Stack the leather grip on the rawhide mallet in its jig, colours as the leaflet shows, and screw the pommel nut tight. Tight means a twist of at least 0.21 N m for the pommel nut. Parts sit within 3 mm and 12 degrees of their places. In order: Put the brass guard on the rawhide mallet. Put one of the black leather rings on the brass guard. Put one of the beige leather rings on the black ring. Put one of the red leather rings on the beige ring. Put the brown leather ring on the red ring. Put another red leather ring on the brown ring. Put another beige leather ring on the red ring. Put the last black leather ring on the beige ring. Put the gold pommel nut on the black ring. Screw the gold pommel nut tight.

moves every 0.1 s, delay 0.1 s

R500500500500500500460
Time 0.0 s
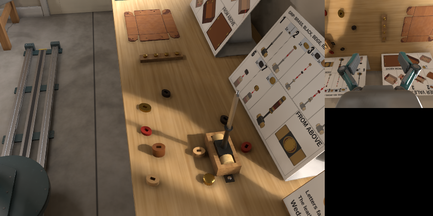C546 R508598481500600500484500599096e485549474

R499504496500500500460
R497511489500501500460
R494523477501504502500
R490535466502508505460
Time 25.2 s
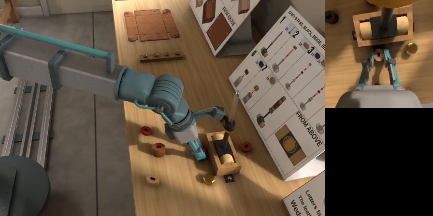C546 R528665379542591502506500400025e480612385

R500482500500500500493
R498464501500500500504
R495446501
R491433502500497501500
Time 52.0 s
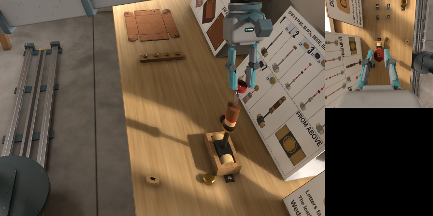C546 R544602376507591458401500484026e516556403

R499513503499500500500
R499515501
R500518500
R500523500
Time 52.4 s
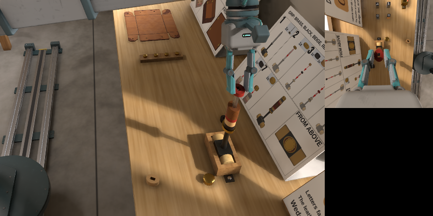C546 R544605377507590458401500484026e516559404

R500527500
R500526500
R500519500
hold
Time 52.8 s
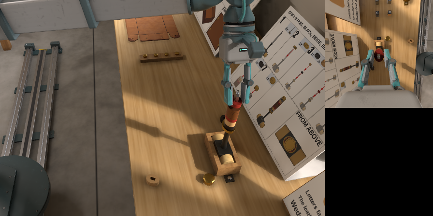C546 R544615377506590457401499484026e516567404

hold
hold
hold
R500501500500500500516
hold
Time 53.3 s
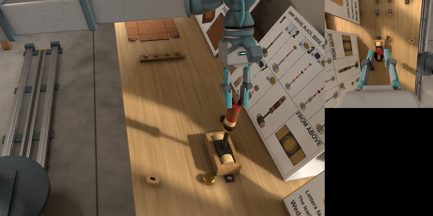C546 R544616377507590458401500484026e516569404

hold
hold
hold
hold
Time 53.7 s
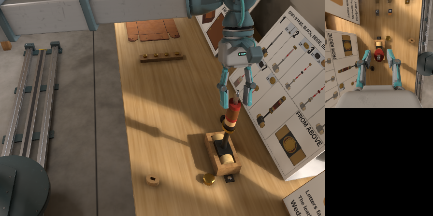C546 R544616377507590458401500484042e516569404

R498499506
R496499517
R489501530
R481506538
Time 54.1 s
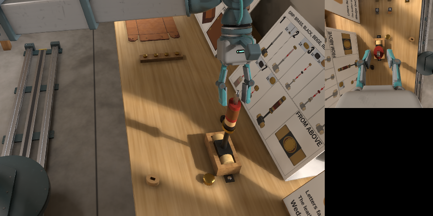C546 R543616380507590458401500484042e515569406

R471514534502505498500
R464523520505514495500
R462528503508524491500
R466529491510533488500
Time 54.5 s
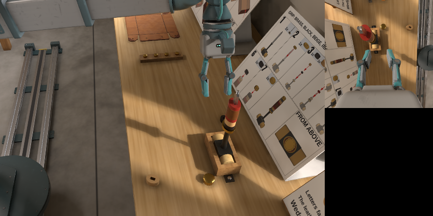C546 R535620390507591459401502489042e507572415

R470527484511540486500
R474525480512543487500
R476524478512544488500
R478524476512544489500
